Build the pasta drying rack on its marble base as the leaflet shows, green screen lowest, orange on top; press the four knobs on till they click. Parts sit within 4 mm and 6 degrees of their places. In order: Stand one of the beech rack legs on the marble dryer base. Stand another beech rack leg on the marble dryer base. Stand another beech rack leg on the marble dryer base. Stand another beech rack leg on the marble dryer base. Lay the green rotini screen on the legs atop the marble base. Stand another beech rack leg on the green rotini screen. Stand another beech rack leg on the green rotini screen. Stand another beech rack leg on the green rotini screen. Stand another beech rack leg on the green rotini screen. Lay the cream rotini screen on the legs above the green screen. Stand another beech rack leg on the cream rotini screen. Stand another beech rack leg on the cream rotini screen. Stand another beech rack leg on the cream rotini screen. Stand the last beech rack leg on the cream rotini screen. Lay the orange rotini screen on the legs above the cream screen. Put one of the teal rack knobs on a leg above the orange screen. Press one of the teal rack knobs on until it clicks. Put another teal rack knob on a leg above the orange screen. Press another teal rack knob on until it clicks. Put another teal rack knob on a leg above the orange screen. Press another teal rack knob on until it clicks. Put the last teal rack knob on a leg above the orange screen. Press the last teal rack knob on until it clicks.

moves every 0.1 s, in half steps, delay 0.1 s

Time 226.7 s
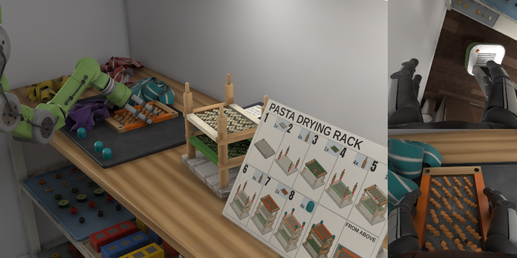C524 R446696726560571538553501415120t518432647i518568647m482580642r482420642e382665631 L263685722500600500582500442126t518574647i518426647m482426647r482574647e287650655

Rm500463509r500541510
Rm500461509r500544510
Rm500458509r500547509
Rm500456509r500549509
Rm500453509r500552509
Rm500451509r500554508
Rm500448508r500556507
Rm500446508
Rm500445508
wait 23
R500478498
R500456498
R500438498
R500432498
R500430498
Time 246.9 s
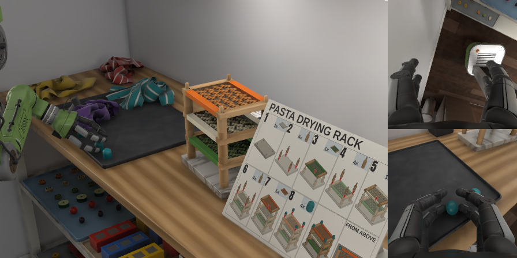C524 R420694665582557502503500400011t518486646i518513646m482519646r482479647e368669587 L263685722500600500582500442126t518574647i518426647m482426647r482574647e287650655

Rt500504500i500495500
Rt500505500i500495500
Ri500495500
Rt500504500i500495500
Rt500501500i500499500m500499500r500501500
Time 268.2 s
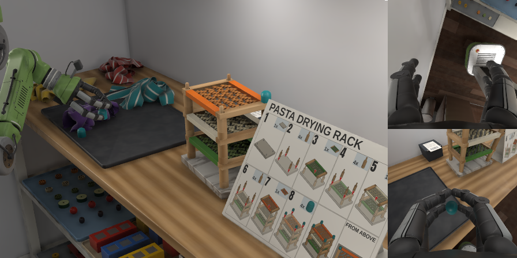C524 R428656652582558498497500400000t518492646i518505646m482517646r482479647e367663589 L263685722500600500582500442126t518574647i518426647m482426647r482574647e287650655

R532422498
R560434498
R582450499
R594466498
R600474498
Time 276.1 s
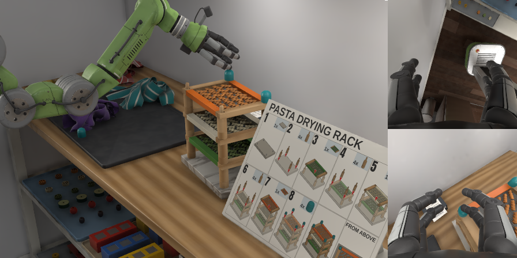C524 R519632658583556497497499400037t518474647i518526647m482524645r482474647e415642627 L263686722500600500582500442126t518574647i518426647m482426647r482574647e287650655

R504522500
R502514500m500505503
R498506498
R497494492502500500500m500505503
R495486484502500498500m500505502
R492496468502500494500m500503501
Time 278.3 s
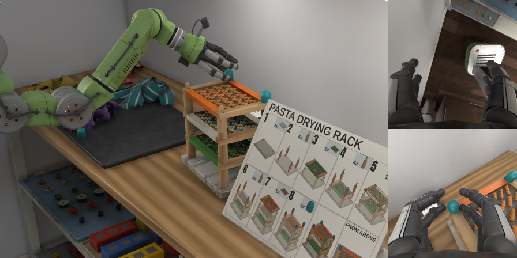C524 R518637652584554497496500400024t518480647i518520647m482521647r482479647e411649622 L263685722500600500582500442126t518574647i518426647m482426647r482574647e288650655

R498500500500504500500t500505500i500494500m500495500r500505500
Rt500505500i500494500m500500499r500505500
R498498500500502500500t500505500i500494500m500500499r500500499
R498498498500504500500t500505500i500494500r500499500
R498498498500504498500t500505500i500494500m500499500
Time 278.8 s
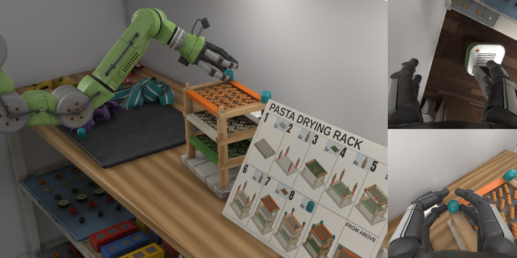C524 R518637652584554494493500400007t518488647i518511647m482521646r482481647e411648623 L263685722500600500582500442126t518574647i518426647m482426647r482574647e288650655

R498498498500504498500t500505500i500494500m500500501
R498498498500504500500t500505500i500495500m500500501
Rt500502499i500496498m500496499r500504499
R500498500500502500500t500506498i500491496m500490497r500511497
R500494498t500505497r500510497
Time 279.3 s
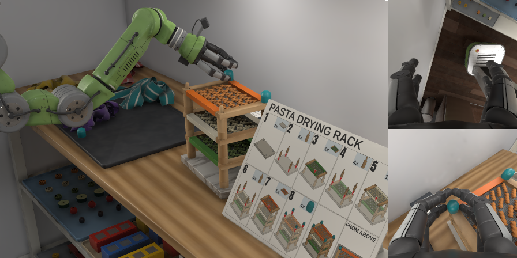C524 R518637652584553491490500400000t518493647i518506647m482520647r482483647e411648623 L263685722500600500582500442126t518574647i518426647m482426647r482574647e288650655

R498492498t500504498i500494497m500493498r500507498
R498490498502496500500
R498490498502492500500i500494498
R496494496500492500500
R496496498500492500500t500503499i500495498
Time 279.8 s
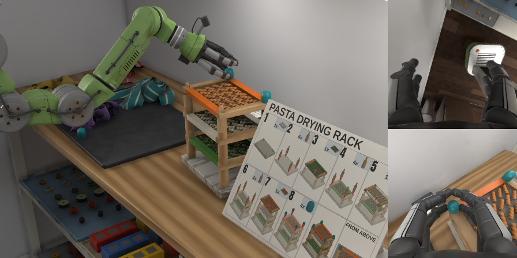C524 R518636652584554495494500400000t518493646i518506647m482520647r482483647e411648622 L263685722500600500582500442126t518574647i518426647m482426647r482574647e288650655

R498496500500494500500
hold
R498498498
hold
R498496498
R498486498t500503498
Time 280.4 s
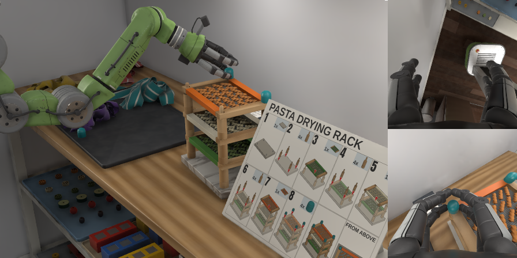C524 R518636652584554497497500400000t518493647i518505647m482520647r482483647e411648622 L263685722500600500582500442126t518574647i518426647m482426647r482574647e288650655

R498478498i500496498
R496476500
R496478500
R496484500
Rt500502499
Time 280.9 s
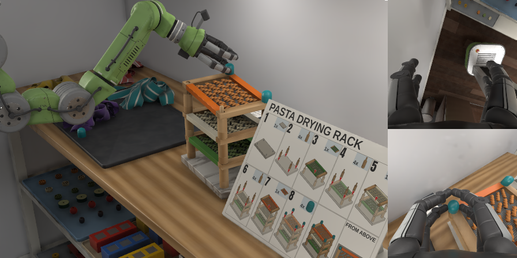C524 R518631652584554497497500400000t518493646i518505646m482516646r482488645e413645623 L263685722500600500582500442126t518574647i518426647m482426647r482574647e288650655

R498498498r500503499
hold
hold
hold
R498500500
hold
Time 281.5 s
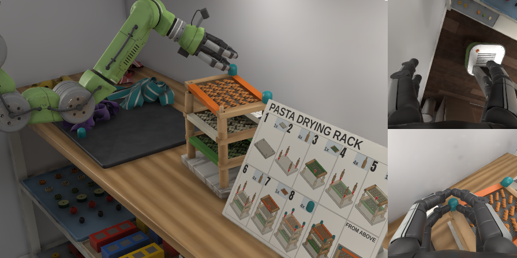C524 R518631652584554497497500400000t518492646i518505646m482515645r482489645e413645623 L263685722500600500582500442126t518574647i518426647m482426647r482574647e287650655

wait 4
R500500498
hold
hold
Rt500502499i500497498m500499500
Rt500496500i500504500m500503501r500496501
Rt500485501i500516501m500509501r500488502
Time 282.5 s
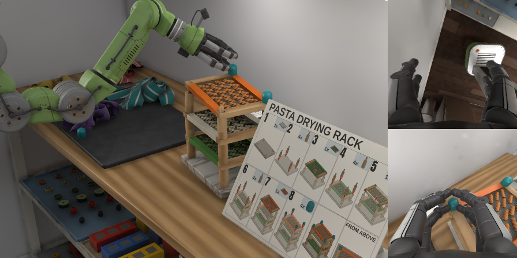C524 R518631652584554497497500400000t518492646i518505646m482515645r482489645e413645623 L263685722500600500582500442126t518574647i518426647m482426647r482574647e288650655

Rt500479501i500524501m500513501r500483502
Rt500483500m500511501r500486501
hold
Rm500503500
hold
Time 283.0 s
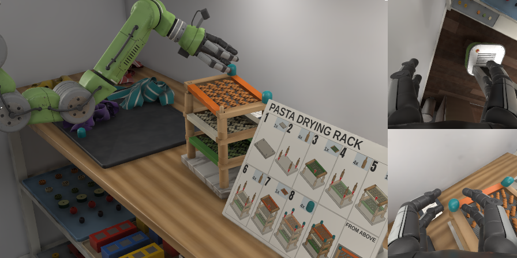C524 R518631652584554497497500400043t518470646i518529647m482528647r482472647e413645623 L263685722500600500582500442126t518574647i518426647m482426647r482574647e288650655

hold
Rt500501500i500499500
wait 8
R502502498t500501500i500498500r500501500
R506508498t500504499i500493498m500494498r500507498
R510510497t500502500i500497500m500498500r500503500
R510508497i500497499m500498500r500503499
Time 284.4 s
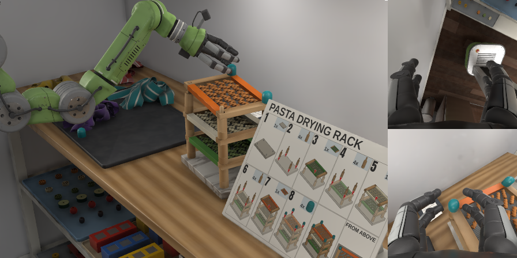C524 R519633652584554497497500400036t518473646i518525646m482526646r482474646e413646622 L263685722500600500582500442126t518574647i518426647m482426647r482574647e288650655

Rt500505499i500492498m500492499r500508498
R500500498t500501500i500498500m500499500r500501500
R500498498t500505499i500494499m500494499r500506499
Rt500499501i500505501m500503501r500496501
R498498498r500496501
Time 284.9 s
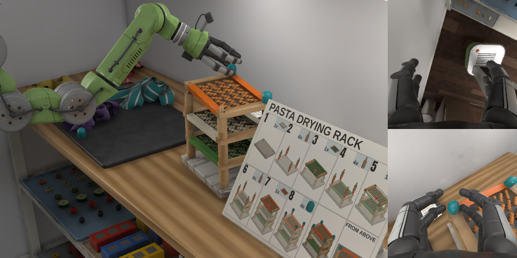C524 R520634651584554497497500400027t518477646i518520645m482521646r482480645e414646622 L263685722500600500582500442126t518574647i518426647m482426647r482574647e288650655

Ri500505501
hold
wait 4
Rt500505500i500495500m500495500r500504500
hold
Rt500505500m500495500r500504500
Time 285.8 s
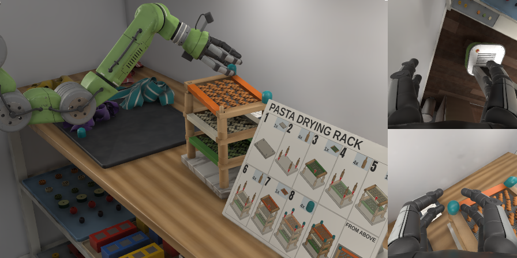C524 R520634651584554497497500400029t518478647i518523646m482523647r482477646e414646622 L263685722500600500582500442126t518574647i518426647m482426647r482574647e288650655

Rt500505500i500495500m500495500r500504500
Rt500505500m500498500r500504500
Rt500505500i500495500m500501500r500504500
Rt500505500i500495500m500501500r500499500
Rt500505500i500495500r500499500
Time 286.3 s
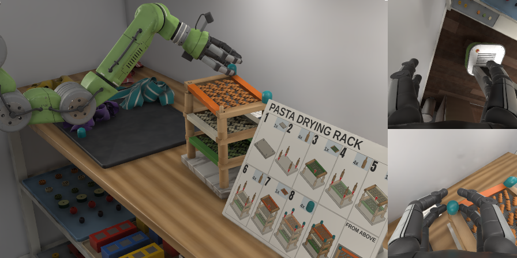C524 R520634651584554497497500400014t518486647i518516646m482521647r482481647e414646622 L263685722500600500582500442126t518574647i518426647m482426647r482574647e288650655

Rt500505500i500495500
Rt500505500i500495500
Rt500505500i500495500
Rt500505500i500495500
Rt500503500i500495500
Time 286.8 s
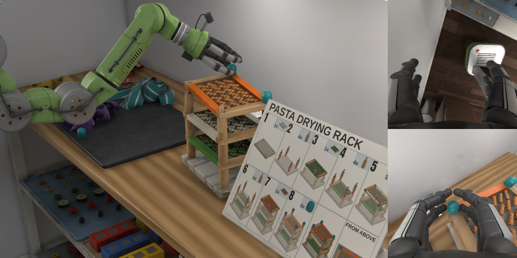C524 R520634651584554497497500400000t518495647i518508647m482521647r482480647e414646622 L263685722500600500582500442126t518574647i518426647m482426647r482574647e288650655

Rt500502499i500496499m500494499r500504499
Rt500504498i500494497m500492498r500507498
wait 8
Rt500503498
Ri500496498
hold
hold
R498496498
R496494498
hold
R494496496
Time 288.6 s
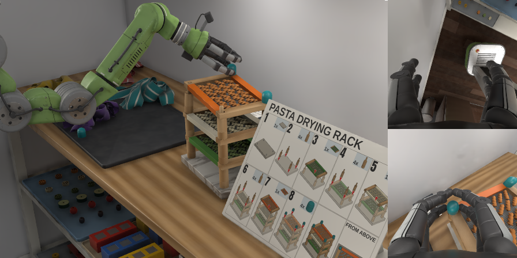C524 R520633651584554497497500400000t518495646i518508646m482519647r482482646e414646622 L263685722500600500582500442126t518574647i518426647m482426647r482574647e288650655

R492496497t500502499
R490496497
R492498497
hold
R496498498
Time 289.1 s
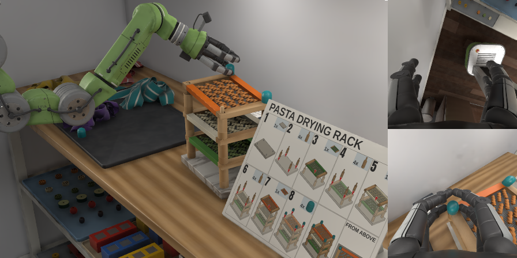C524 R519633651584554497497500400000t518494646i518507646m482519647r482482646e413646622 L263685722500600500582500442126t518574647i518426647m482426647r482574647e288650654

hold
R496496498
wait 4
R496498498
R496498496
R496500496
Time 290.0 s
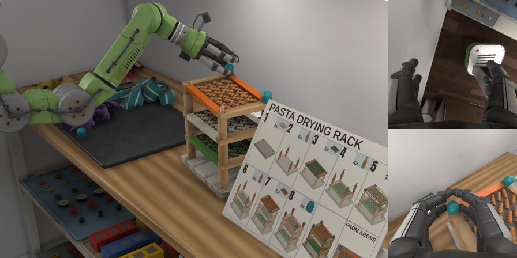C524 R518633650584554497497500400000t518494646i518507646m482519647r482482646e412647622 L263685722500600500582500442126t518574647i518426647m482426647r482574647e288650655

R498502498
R498502500
R498502500i500497498
R496502498
hold
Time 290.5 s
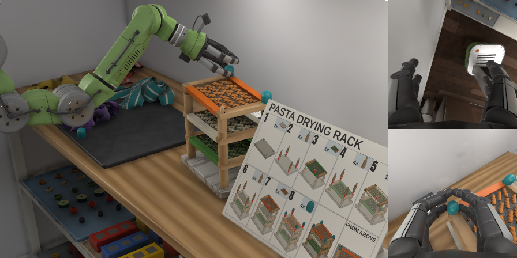C524 R518635651584554497497500400000t518495646i518508646m482519647r482482646e412647621 L263685722500600500582500442126t518574647i518426647m482426647r482574647e288650655

R498498498
hold
hold
Ri500496499
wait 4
R498500500
R496504500
R496506500
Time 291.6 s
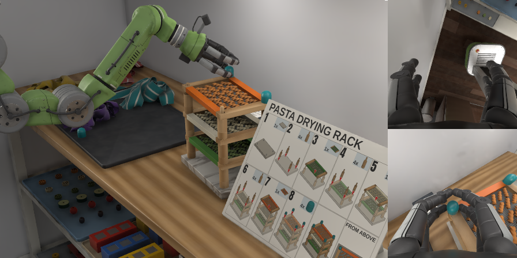C524 R518635651584554497497500400000t518495646i518508646m482519647r482482646e412648621 L263685722500600500582500442126t518574647i518426647m482426647r482574647e288650655

R498508500
R498508500
R496508502
hold
R498502500
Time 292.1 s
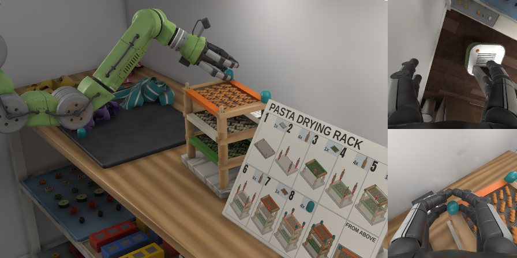C524 R518638651584554497497500400000t518495646i518508646m482519647r482482646e411649621 L263685722500600500582500442126t518574647i518426647m482426647r482574647e288650655

hold
hold
R498500498
hold
R498502498
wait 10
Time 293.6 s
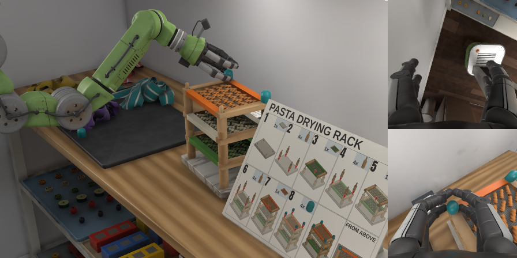C524 R518638651584554497497500400000t518494646i518508646m482519647r482482646e411649621 L263685722500600500582500442126t518574647i518426647m482426647r482574647e288650655

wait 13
Rt500502499
hold
hold
hold
R500500498500498500500t500502499i500497499
Rt500496500i500503500m500498499r500502500
R498500498500498500500t500484501i500514501m500505500r500495500
R498496498500496500500t500476501i500523501m500510500r500489500
R500474498t500480500i500520500m500511500r500489500
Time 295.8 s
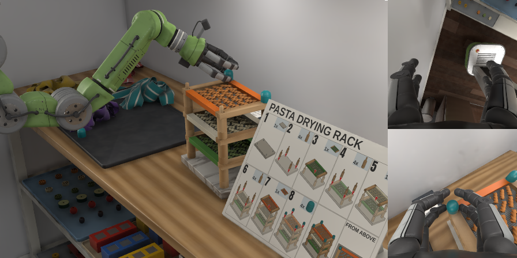C524 R518638652584554499499500400023t518480647i518519647m482523647r482477646e411649621 L263685722500600500582500442126t518574647i518426647m482426647r482574647e288650655

R498448498
R490424501m500503500r500497500
R478414505
R449448515500500504500
R420496527501500508500t500501500i500499500
